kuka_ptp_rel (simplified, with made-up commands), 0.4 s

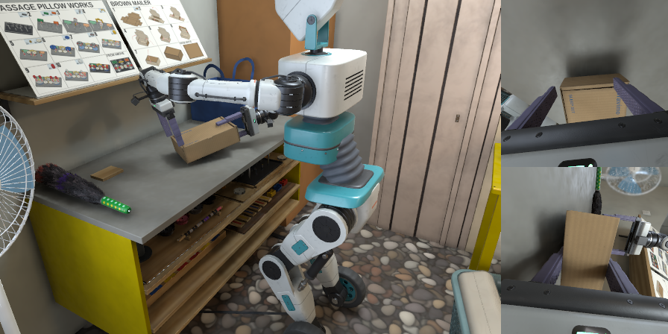R joints 45 51 -76 110 113 -3 34, 493 -12 91, 47 85 -21, 11 19 98, 71. L joints 94 28 -98 56 111 -87 -88, 578 184 112, -11 -23 -97, 90 -43 0, 120. Torso joints 282. Base. Camera -456 1198 624, 50 -76 -42, -84 -55 -2

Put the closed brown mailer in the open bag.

R: PTP_REL {A1 13.85, A2 4.95, A3 -7.37, A4 4.04, A5 3.03, A6 2.80, A7 7.02}
R: GRIP(65.5)
L: PTP_REL {A1 7.85, A2 17.95, A3 -2.38, A4 22.63, A5 1.12, A6 1.45, A7 17.12}
SET_torso({t1 -0.9})
